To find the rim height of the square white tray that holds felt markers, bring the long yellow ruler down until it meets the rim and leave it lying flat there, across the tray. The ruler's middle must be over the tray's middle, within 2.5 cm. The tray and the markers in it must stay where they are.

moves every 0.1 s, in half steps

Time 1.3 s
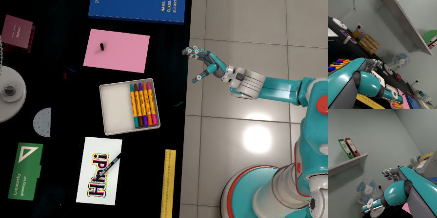C568 R523744376405491470473477593063t510492581i514569582m503570583r492570580l481569568e570800389 L537781282465483592594489534063t510508581i514431582m503430583r492430580l481431568e600826268

R503500501 L503498501
Rm500499500
Ri499500500m500487499r500493501l500499501
Rt500500499i497500499m500471490r500472496l501484505
Ri496500498m501464475r501461481l504464497
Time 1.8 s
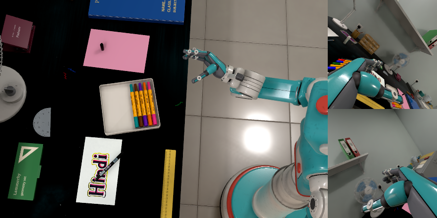C568 R523744376405491470473477593060t510493581i513569582m502555581r492559581l482564570e570800389 L537781281465483592594489534063t510508581i514431582m503430583r492430580l481431568e600826268

Rt500500498i497500498m502474472r502467465l505460479
Rm501488480r501484468l503475470
Rr501497482l501492476
Rm500499495l500501490
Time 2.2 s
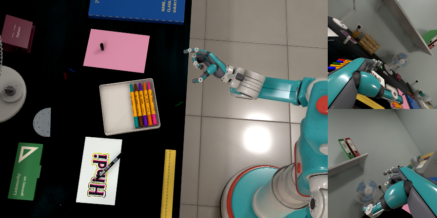C568 R523744376405491470473477593046t510493579i510569580m504529552r493527544l486525543e570800389 L537781281465483592594489534063t510508581i514431582m503430583r492430580l481431568e600826268

Rm500500496l500501495
R498508488504494494500t500506497i500491494
R490524468511486488500t500510494i500490494
R482546451515482482500t501516500i501487501m500500499r500500499
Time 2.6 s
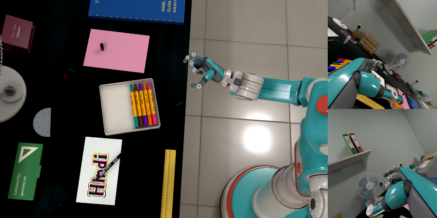C568 R521748371407498463465474590034t510501576i510559575m504529549r494527544l486526539e570801389 L537781282465483592594489534063t510508581i514431582m503430583r492430580l481431568e600826268

R478564440518478477500t500500498i500501499m500499500r500499500
R478574438520476477500t500501497i500500497m500499500
R478582440520476477500t500512497i501487495m500500499r500500499l500500499e514528498
R481586441520476477500t500498498i500500497m500501500r500501500l501500500e515526500
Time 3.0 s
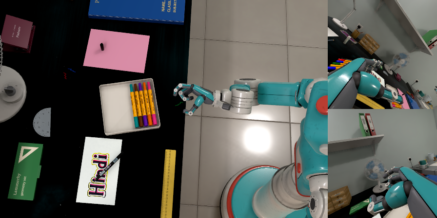C568 R516765357416520449446469578021t510509575i510552574m504529548r494526543l486526539e572807387 L537781281465483592594489534063t510508581i514431582m503430583r492430580l481431568e600826268

R484588444520476477500t500503498i500498498e514524498
R485588448520476477500t499494497i499508499m500500501r500500501l500500501e513522496
R486590450520476477500e511518496
R487592452520476477500t500497499
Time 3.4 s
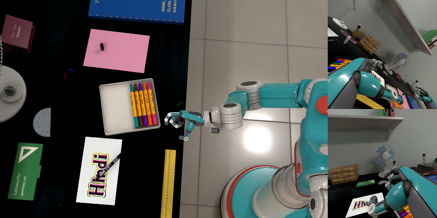C568 R512786345431542440428470562029t510504572i510558573m504529549r494527544l486526540e575812386 L537781281465483592594489534063t510508581i514431582m503430583r492430580l481431568e600826268

R490592455520476477500i500501500
R492592456520476477500
R493594460520476477500
R497596463520476477500
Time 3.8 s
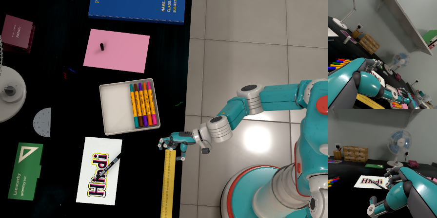C568 R511807335452561438413476543030t510504572i510559573m504529549r494527544l486526540e577815384 L537781281465483592594489534063t510508581i514431582m503430583r492430580l481431568e600826268

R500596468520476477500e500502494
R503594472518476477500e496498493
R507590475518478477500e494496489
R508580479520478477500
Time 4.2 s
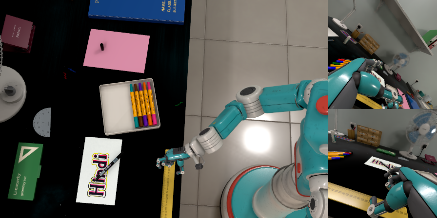C568 R511828329474577441404487525030t510504572i510559573m504529549r494527544l486526540e577815382 L537781281465483592594489534063t510508581i514431582m503430583r492430580l481431568e600826268

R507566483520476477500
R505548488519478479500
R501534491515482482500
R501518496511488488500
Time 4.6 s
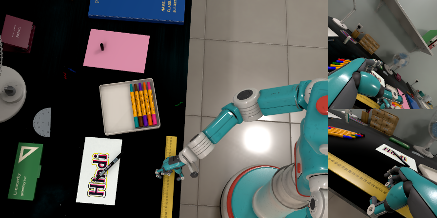C568 R512838326494586449400499509030t510504572i510559573m504529549r494527544l486526540e574812379 L537781281465483592594489534063t510508581i514431582m503430583r492430580l481431568e600826268

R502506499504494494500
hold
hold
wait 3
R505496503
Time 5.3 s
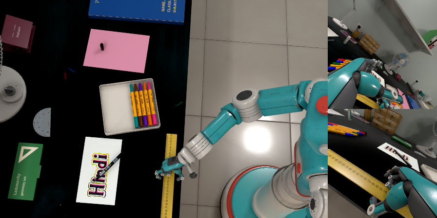C568 R512839326496587450400500507030t510504572i510559573m504529549r494527544l486526540e573812378 L537781281465483592594489534063t510508581i514431582m503430583r492430580l481431568e600826268

hold
hold
R504498505
R506492519
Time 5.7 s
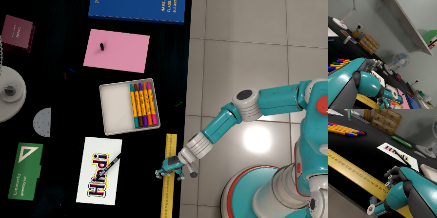C568 R512838327496587450400500508030t510504572i510559573m504529549r494527544l486526540e573812378 L537781281465483592594489534063t510508581i514431582m503430583r492430580l481431568e600826268

R507488535
R507492548
R507500554
R506508546
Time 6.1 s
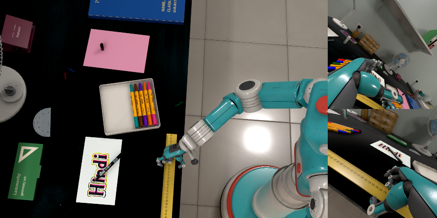C568 R513838337496586450400500508030t510504572i510559573m504529549r494527544l486526540e575812386 L537781282465483592594489534063t510508581i514431582m503430583r492430580l481431568e600826268

R503514530502500499500
R502518514506500500500
R504518505510500499500
R503512501508500499500
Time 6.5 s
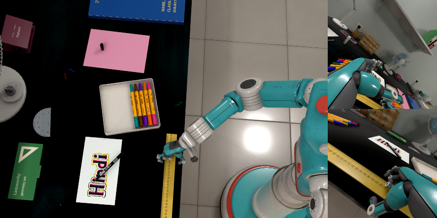C568 R514842340497589454400500508030t510504572i510559573m504529549r494527544l486526540e576813388 L537781281465483592594489534063t510508581i514431582m503430583r492430580l481431568e600826268

R503502501
hold
Rt500504500i501494500
Rt501512500i501488500
Ri501488500
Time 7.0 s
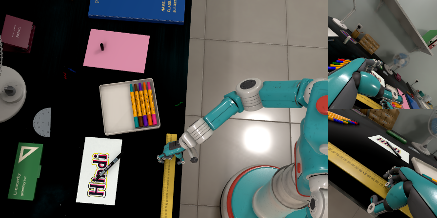C568 R513842340497589455400500508023t510508572i510553573m504529549r494527544l486526540e576813387 L537781281465483592594489534063t510508581i514431582m503430583r492430580l481431568e600826268

Rt501509500i500495500
Rt500502500i500498499
Rt500500499i501494498m500500499r500500499l500500499
R503500501t500504498i502490496m500500498r500500498l500500498
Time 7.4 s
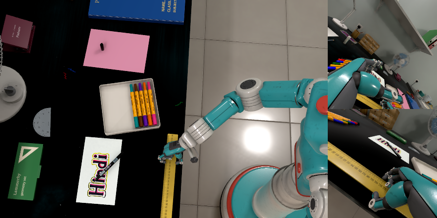C568 R513842340497589455400500508018t511511573i510550573m504529549r494527544l486526539e576813387 L537781281465483592594489534063t510508581i514431582m503430583r492430580l481431568e600826268

Rt500507498i502490496l501500498
Rt500506498i501493498m500500498r500500498
Rt499506499i500495500m500500498r500500498l501500498
R503498501498500501500m500500498
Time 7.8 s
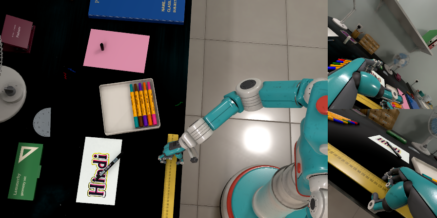C568 R513842340497589455400500508019t511509572i511548573m504529546r494527541l486526537e576813387 L537781281465483592594489534063t510508581i514431582m503430583r492430580l481431568e600826268

R503492501494500500500m500500498r500500498
R503484501488500502500i501494498m500500498l500500499
R503474501482500502500
R503466503480500502500
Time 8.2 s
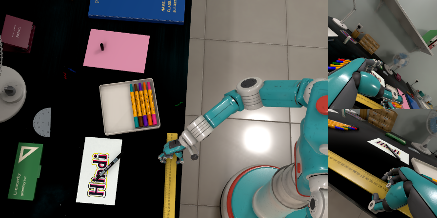C568 R513839340496585448400500508019t510509573i511548574m504529544r494526540l486526536e577813389 L537781281465483592594489534063t510508581i514431582m503430583r492430580l481431568e600826268

R503460503484500501500
R504458501490500501500t501506499r499501499l500501500
R504472501
Rt501507498i501493497m500500499l500501499
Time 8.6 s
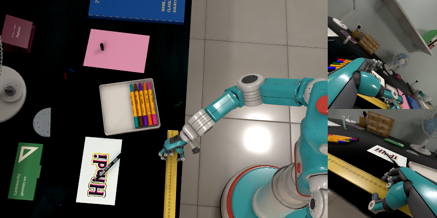C568 R514831340495581441400500508019t510509573i511548574m504529544r493527539l486527535e577812391 L537781281465483592594489534063t510508581i514431582m503430583r492430580l481431568e600826268

Rt501508498i501492497r500501499
R503498501m500500498l500500499
R501498504498502501500r500501499
R498492513498514501500m500501499
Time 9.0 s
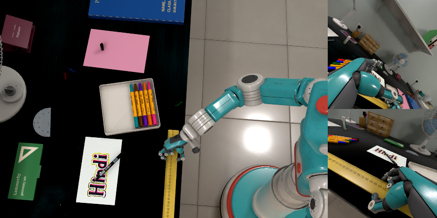C568 R513831340495580441400500508019t510509573i511548574m504529542r493528538l486527534e577812391 L537781281465483592594489534063t510508581i514431582m503430583r492430580l481431568e600826268

R494488527500526500500e500496506
R489490539500534500500e501496510
R486492549500536500500
R484492555500538500500
